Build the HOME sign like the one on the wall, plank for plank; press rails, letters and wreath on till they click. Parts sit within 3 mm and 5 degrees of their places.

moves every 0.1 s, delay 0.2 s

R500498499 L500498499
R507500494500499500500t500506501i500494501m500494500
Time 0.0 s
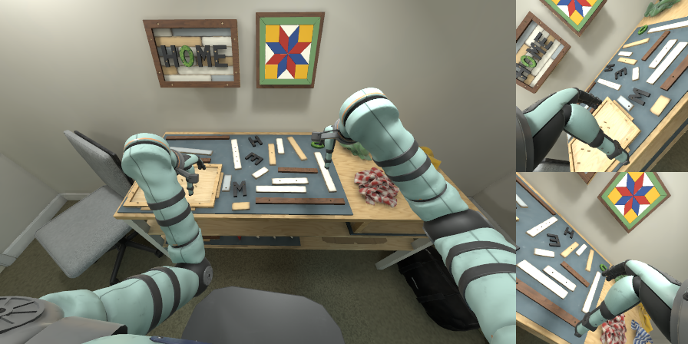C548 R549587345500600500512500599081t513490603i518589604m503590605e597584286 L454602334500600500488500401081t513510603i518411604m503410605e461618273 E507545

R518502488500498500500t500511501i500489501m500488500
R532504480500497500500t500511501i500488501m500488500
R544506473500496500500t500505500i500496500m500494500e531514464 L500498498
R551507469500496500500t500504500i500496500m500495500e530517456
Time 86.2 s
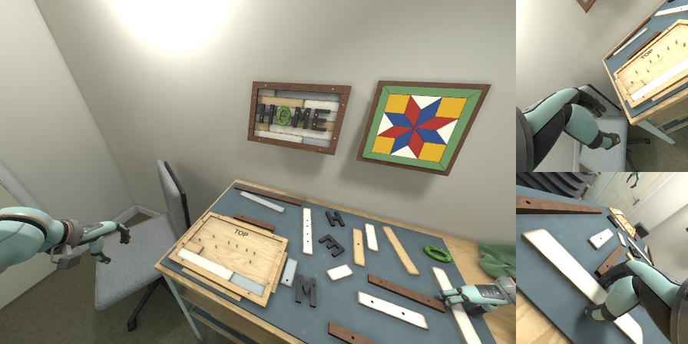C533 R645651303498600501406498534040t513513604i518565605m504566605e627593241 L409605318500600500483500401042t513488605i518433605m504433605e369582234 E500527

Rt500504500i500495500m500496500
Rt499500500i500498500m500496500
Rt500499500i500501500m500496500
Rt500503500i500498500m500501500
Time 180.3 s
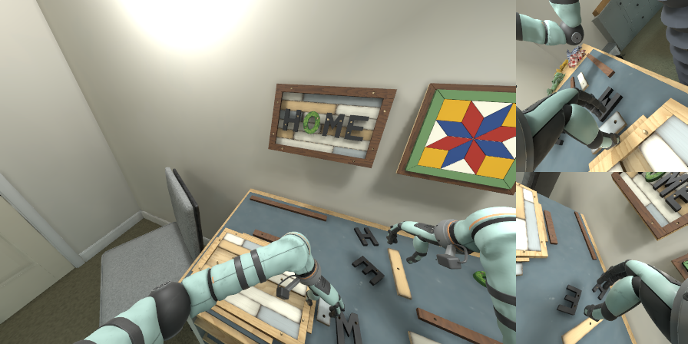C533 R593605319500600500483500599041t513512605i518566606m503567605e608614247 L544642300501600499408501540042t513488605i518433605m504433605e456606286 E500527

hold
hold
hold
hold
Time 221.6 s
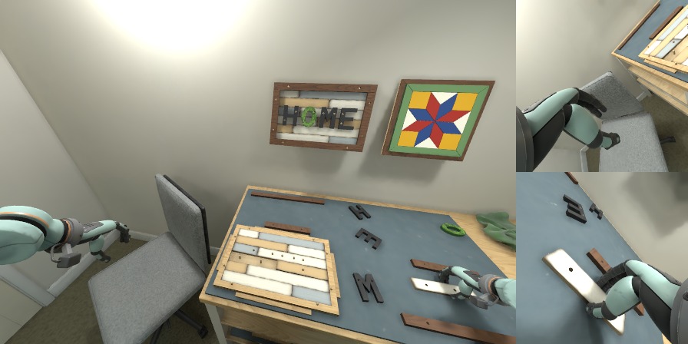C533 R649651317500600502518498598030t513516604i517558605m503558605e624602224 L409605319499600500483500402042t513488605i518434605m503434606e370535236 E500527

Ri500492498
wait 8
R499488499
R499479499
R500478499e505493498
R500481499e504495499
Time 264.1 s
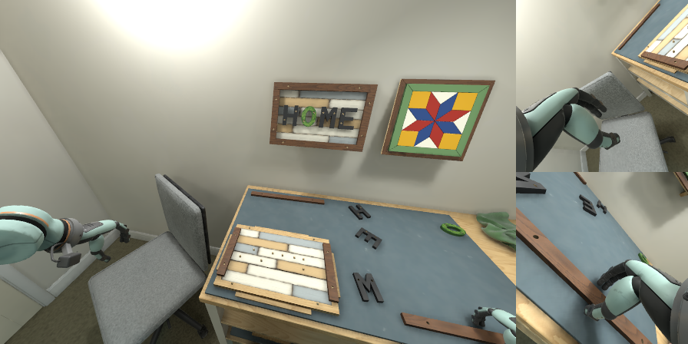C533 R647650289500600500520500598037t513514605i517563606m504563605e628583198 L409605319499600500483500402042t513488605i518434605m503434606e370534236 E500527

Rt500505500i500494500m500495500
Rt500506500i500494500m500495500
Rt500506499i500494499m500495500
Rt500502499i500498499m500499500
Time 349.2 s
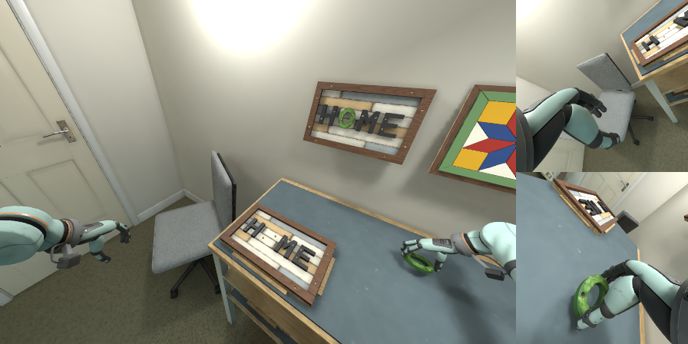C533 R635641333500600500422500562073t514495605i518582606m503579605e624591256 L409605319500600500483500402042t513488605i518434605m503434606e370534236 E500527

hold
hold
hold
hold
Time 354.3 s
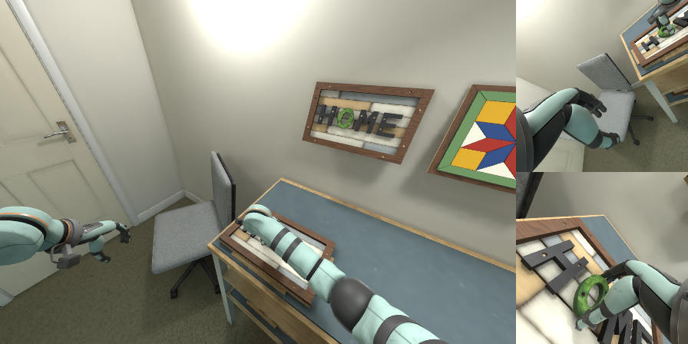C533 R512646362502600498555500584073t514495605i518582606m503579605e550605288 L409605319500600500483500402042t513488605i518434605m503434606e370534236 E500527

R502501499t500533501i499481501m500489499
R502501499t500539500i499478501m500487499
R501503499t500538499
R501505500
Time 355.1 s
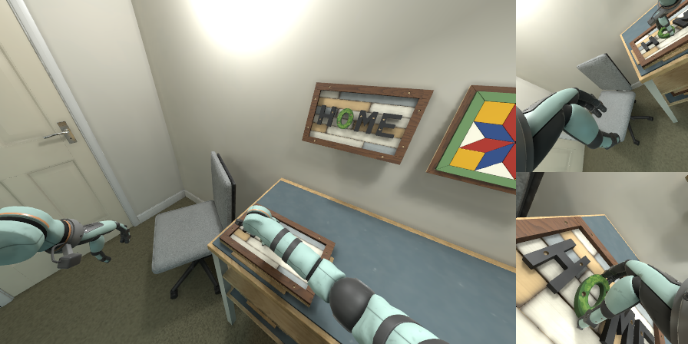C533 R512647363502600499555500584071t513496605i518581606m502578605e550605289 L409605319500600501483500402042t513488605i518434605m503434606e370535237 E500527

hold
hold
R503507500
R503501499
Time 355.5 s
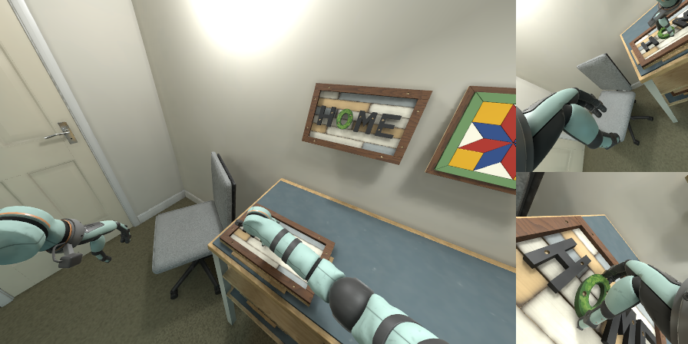C533 R512648364502600499555499584071t513496605i518581606m502578605e550605290 L409605320500600501483501402042t513488605i518434605m503434606e371535238 E500527

R502499500
R502497500
R502496499
R502496499
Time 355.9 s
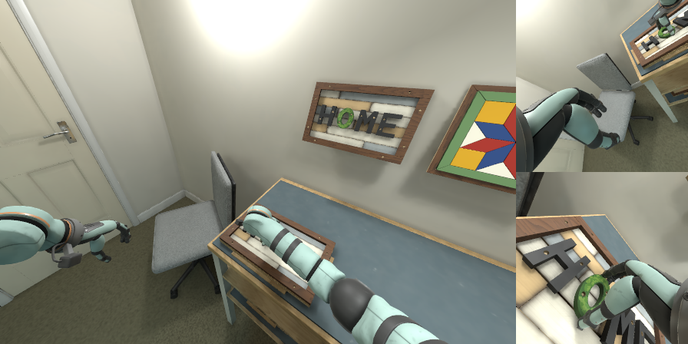C533 R512647363502600499555500584071t513496605i518580606m503578605e550605288 L409605319500600500483500402042t513488605i518434605m503434606e371535236 E500527

hold
R502496499
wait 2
R502497499t500519502i499490501m500494500
R502498499t499500500i499500500m500499500
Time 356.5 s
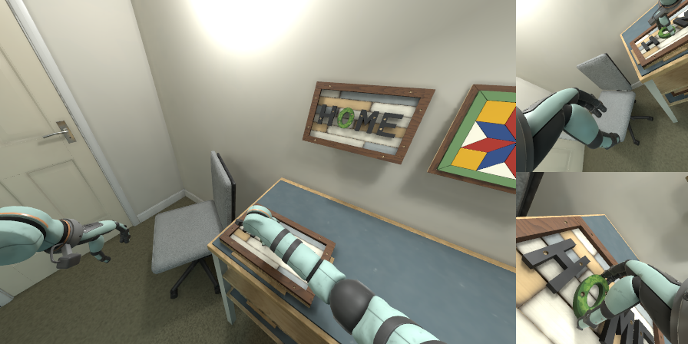C533 R512647362502600499555500584071t513496605i518581606m503578605e550606287 L409605319500600500483500402042t513488605i518434605m503434606e371534235 E500527

Rt500499500i500501500m500501500
Rt500499500i500501500m500502500
R501498499500500500500t500499500i500502500m500502500
R501497499t500499500i500502500m500503500
R501489499t500499500i500502500m500503500
R501481499t500499500m500503500e502496504
R501480499501500502500i500501500m500507500
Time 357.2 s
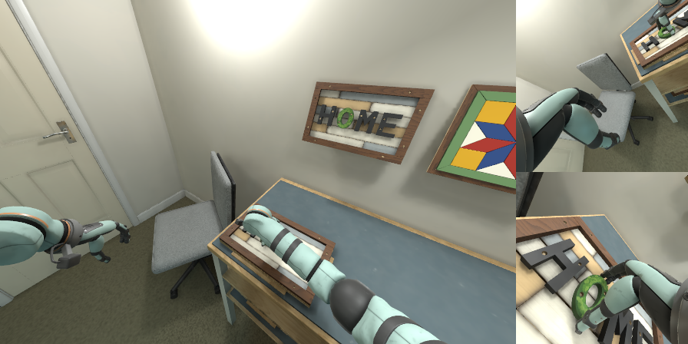C533 R512646362502600499555500584078t513492604i519584606m503581605e550605288 L409605319500600500483500402042t513488605i518434605m503434606e370534236 E500527

R501482499501500503500i499503499
R501489499m501504500
Rt499499500i499503499
R501498499
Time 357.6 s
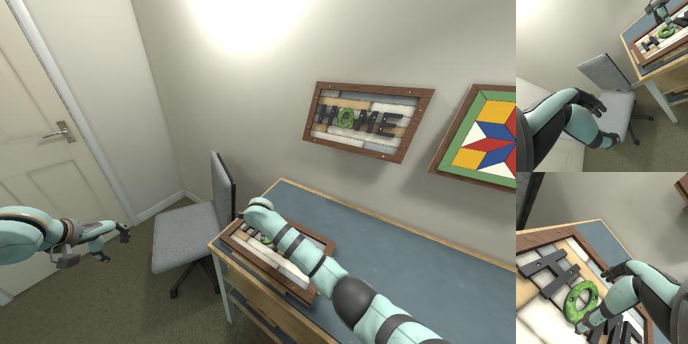C533 R512639362499600499555501584081t513492604i518585605m503588605e551605288 L409605319500600500483500402042t513488605i518434605m503434606e370534236 E500527

hold
R502498498t500499500i500502500m500502500
R510495493501497500500
R521490488501494500500
R534485482500492500500e537514489
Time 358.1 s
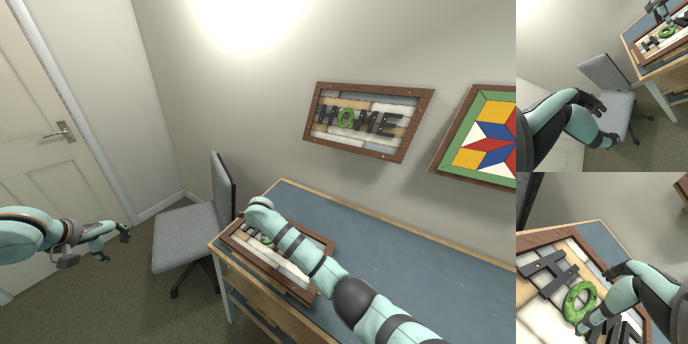C533 R513638362500600500554501584081t513490604i517588605m504589605e552605288 L409605319500600500483500402042t513488605i518434605m503434606e371534235 E500527

R543482477500490500500e546513486
R547481474500488500500e547512482
R548480473499487500500e546509480
R548480473499488500500e544505479
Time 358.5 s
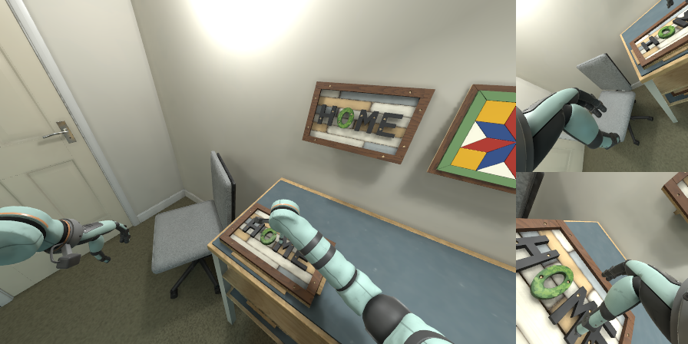C533 R529632354499600501542499591081t513490603i517588605m504590605e567612283 L409605319500600500483500402042t513488605i518434605m503434606e370534236 E500527

R548480474499488499500
R548480474499487499500
R549480474499487500500
R549480474500488500500e551484472
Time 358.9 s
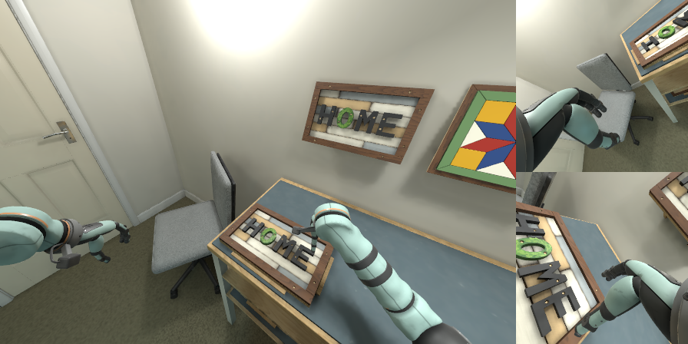C533 R549623342500600501523499597081t513490603i517588605m504590605e587615273 L409605319500600500483500402042t513488605i518434605m503434606e370534236 E500527

R549479473500488500500
R548479473499488500500
R548480474499488500500
R546480475499488500500e526486464
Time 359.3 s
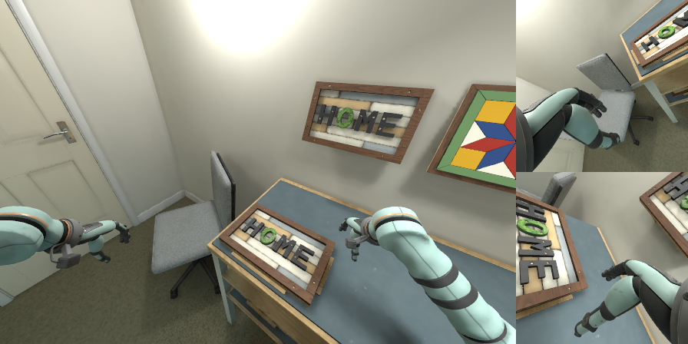C533 R570614331500600501504499600081t513490603i517588605m504590605e609609259 L409605319500600500483500402042t513488605i518434605m503434606e370534236 E500527

R541481477500489500500e518490468
R532486482500492500500e513492476
R522491488499495500500e508494486
R511494494499497499500
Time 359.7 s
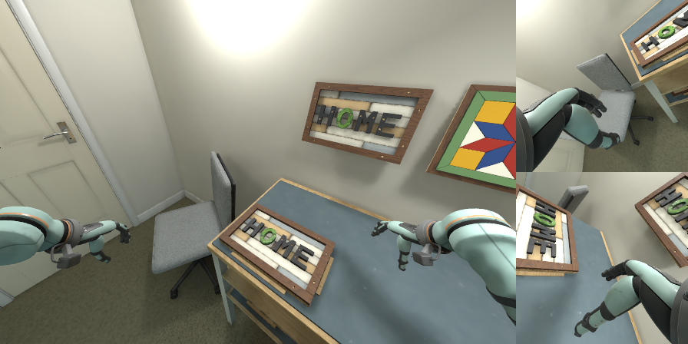C533 R589607321500600501486499599081t513490603i517588605m504590605e621603244 L409605319500600500483500402042t513488605i518434605m503434606e370534236 E500527

hold
R501499499500500500500
hold
R500499499
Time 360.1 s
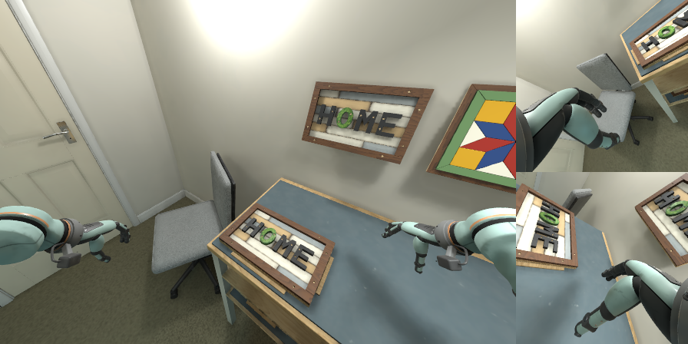C533 R593605318500600500482500598081t513490603i517588605m504590605e623601240 L409605319500600500483500402042t513488605i518434605m503434606e370535236 E500527

hold
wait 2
R499500499
hold
hold
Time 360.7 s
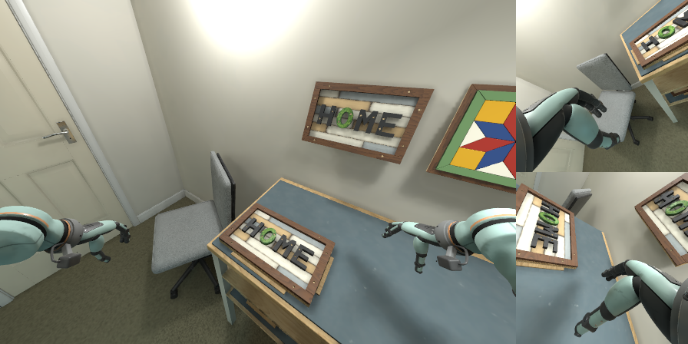C533 R593605318500600500483500598081t513490603i517588605m504590605e623601239 L409605319500600500483500402042t513488605i518434605m503434606e370535236 E500527

R500498499
hold
hold
hold
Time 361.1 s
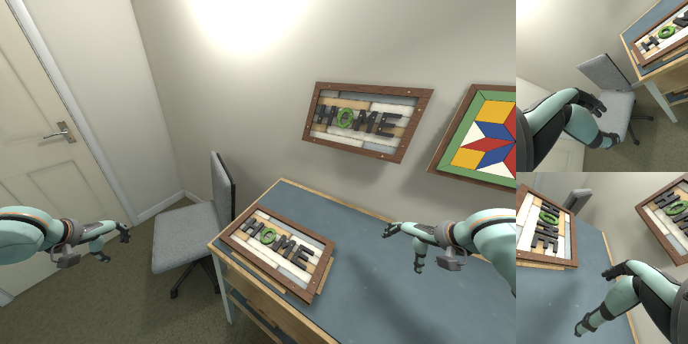C533 R593605318500600500483500598081t513490603i517588605m504590605e623602239 L409605319500600500483500402042t513488605i518434605m503434606e370535236 E500527

hold
hold
hold
hold
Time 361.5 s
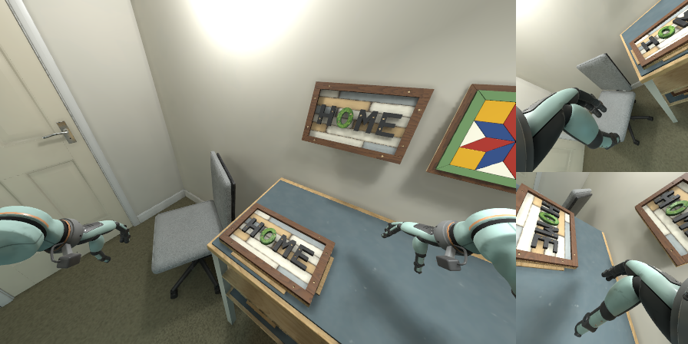C533 R593605318500600500483500598081t513490603i517588605m504590605e623602239 L409605319500600500483500402042t513488605i518434605m503434606e370535236 E500527

done
